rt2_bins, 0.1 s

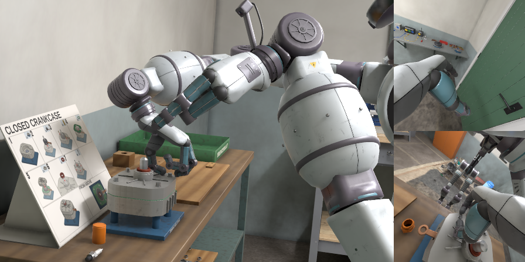R 673 31 981, 0 2 -100, -100 -3 0, 8, tips 24 38 133, 26 79 135, 9 54 93. L 532 589 1231, 79 5 -61, 9 -100 4, 68, tips 21 2 153, 21 -118 155, 9 -54 93. Base. Camera 272 1553 1380, 21 -96 -17, -97 -23 7

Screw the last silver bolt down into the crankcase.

0 128 128 128 128 129 131 249 128 129 128 128 126 128 128 128 128 128 128 128 128 128 128 110 128 128 128 128 128 128 128 128 128 128 128 128
